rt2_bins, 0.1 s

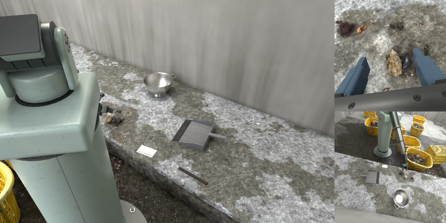R 807 -5 107, 65 -25 -72, -35 -94 0, 76. Camera -584 -273 1119, 79 -9 -61, -13 -99 -2

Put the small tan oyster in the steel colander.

0 130 127 123 128 128 131 114
